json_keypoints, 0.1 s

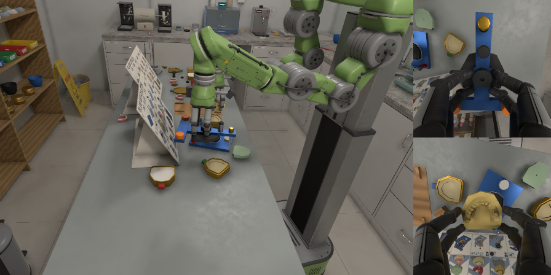R 447 -191 175, 0 -1 -100, 0 100 -1, 71, tips 19 -44 147, 18 43 147, -18 41 146, -18 -41 146. L 610 184 282, 0 0 -100, 35 94 0, 25, tips 18 21 146, 18 -21 145, -18 -21 145, -18 20 145. Base. Camera 811 875 710, -26 -80 -54, -96 27 5
{"right": {"points": [447.4, -190.4, 295.3, 447.3, -236.4, 175.6, 447.7, -145.7, 175.1], "thumb": [18.5, -43.6, 146.6], "index": [18.4, 43.1, 146.7], "middle": [-18.4, 40.7, 146.4], "ring": [-18.4, -40.6, 146.4]}, "left": {"points": [609.7, 183.8, 401.7, 617.7, 205.1, 281.8, 602.1, 162.6, 281.7], "thumb": [18.4, 20.7, 145.6], "index": [18.4, -20.7, 145.1], "middle": [-18.4, -20.9, 145.4], "ring": [-18.4, 20.5, 145.2]}, "base": [0.0, 0.0, 0.000]}

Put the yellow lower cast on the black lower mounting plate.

{"right": {"points": [456.0, -179.7, 290.7, 450.1, -217.8, 170.9, 461.6, -143.0, 170.5], "thumb": [18.4, -30.8, 145.4], "index": [18.4, 25.5, 144.5], "middle": [-18.4, 24.4, 144.0], "ring": [-18.4, -23.5, 143.9]}, "left": {"points": [608.7, 183.3, 403.1, 614.3, 197.9, 283.2, 603.7, 169.0, 283.1], "thumb": [18.4, -2.7, 135.1], "index": [18.4, 15.0, 125.3], "middle": [-18.4, 13.1, 129.4], "ring": [-17.4, -14.4, 126.3]}, "base": [0.0, 0.2, 0.000]}
